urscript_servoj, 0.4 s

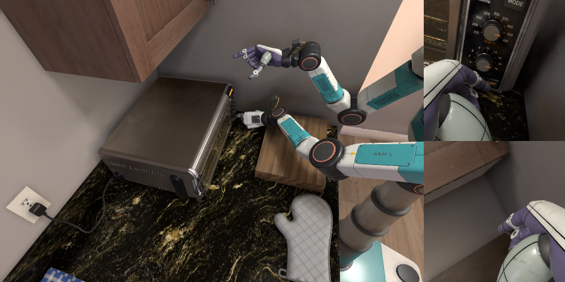R joints 23 10 -5 124 5 -62 78, 596 -151 370, 72 62 -32, 69 -69 21, 65, tips 15 -10 122, 16 103 119, 6 36 87, -9 31 79, -18 32 71. L joints 49 -13 -82 46 -15 -39 144, 597 -266 37, 33 -73 -60, -91 -41 0, 65, tips 15 10 122, 16 -104 118, 6 -36 87, -9 -31 78, -18 -32 70. Torso joints 571. Camera 422 559 792, 29 -61 -74, -94 -33 -9
servoj([0.3940, 0.1814, -0.0953, 2.1568, 0.0923, -1.0748, 1.3545]) # right
rq_move(77) # right
set_thumb([0.015, -0.010, 0.122]) # right
set_index([0.016, 0.103, 0.119]) # right
set_middle([0.006, 0.036, 0.087]) # right
set_ring([-0.009, 0.031, 0.079]) # right
set_little([-0.018, 0.032, 0.071]) # right
servoj([0.8525, -0.2204, -1.4232, 0.8069, -0.2578, -0.6747, 2.5107]) # left
rq_move(77) # left
set_thumb([0.015, 0.010, 0.122]) # left
set_index([0.016, -0.104, 0.118]) # left
set_middle([0.006, -0.036, 0.087]) # left
set_ring([-0.009, -0.031, 0.078]) # left
set_little([-0.018, -0.032, 0.070]) # left
set_torso([0.571])

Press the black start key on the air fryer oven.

servoj([0.3953, 0.1814, -0.0952, 2.1556, 0.0927, -1.0754, 1.3545]) # right
set_middle([0.007, 0.036, 0.087]) # right
set_ring([-0.009, 0.031, 0.078]) # right
servoj([0.8744, -0.0287, -1.4615, 1.1973, -0.1620, -0.8748, 2.4633]) # left
rq_move(76) # left
set_index([0.016, -0.103, 0.118]) # left
set_middle([0.007, -0.036, 0.087]) # left
